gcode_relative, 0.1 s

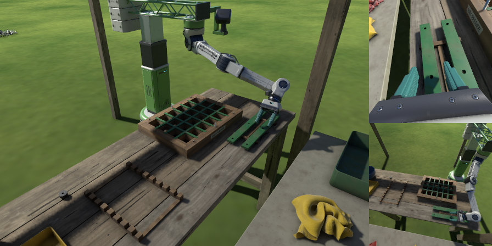R 1012 -281 59, 0 -75 -66, -100 0 1, 56. Base. Camera 1410 -1369 748, -56 64 -53, 76 64 -2

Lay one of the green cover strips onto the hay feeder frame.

G91 G1 X1.5 Y0.2 Z-7.6
